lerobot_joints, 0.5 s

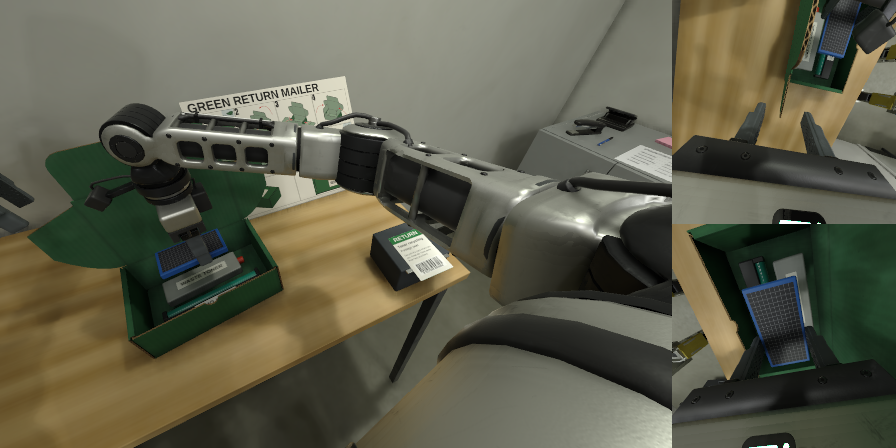R joints 75 13 -74 74 72 -98 -29, 502 -35 983, 0 0 -100, 100 -4 0, 57. L joints 89 19 -69 49 86 -100 -63, 590 147 1101, -1 -21 -98, -100 6 0, 50. Torso joints 475. Base. Head -36 45. Camera 106 -48 1351, 57 -42 -71, -59 -81 0
{"right_j1.pos": 74.9, "right_j2.pos": 12.7, "right_j3.pos": -73.7, "right_j4.pos": 74.5, "right_j5.pos": 72.3, "right_j6.pos": -98.0, "right_j7.pos": -29.1, "right_grip.pos": 52, "left_j1.pos": 89.4, "left_j2.pos": 19.4, "left_j3.pos": -68.6, "left_j4.pos": 49.4, "left_j5.pos": 86.3, "left_j6.pos": -100.2, "left_j7.pos": -62.8, "left_grip.pos": 46, "t1.pos": 475.5, "forward.pos": 0.0, "left.pos": 0.0, "turn_left.pos": 0.0, "pan.pos": -36.0, "tilt.pos": 45.0}

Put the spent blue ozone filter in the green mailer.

{"right_j1.pos": 70.0, "right_j2.pos": 11.0, "right_j3.pos": -76.1, "right_j4.pos": 68.7, "right_j5.pos": 68.3, "right_j6.pos": -91.6, "right_j7.pos": -32.7, "right_grip.pos": 43, "left_j1.pos": 89.3, "left_j2.pos": 19.5, "left_j3.pos": -68.6, "left_j4.pos": 49.6, "left_j5.pos": 86.3, "left_j6.pos": -100.2, "left_j7.pos": -62.7, "left_grip.pos": 46, "t1.pos": 475.5, "forward.pos": 0.1, "left.pos": 0.1, "turn_left.pos": 0.0, "pan.pos": -36.0, "tilt.pos": 45.0}
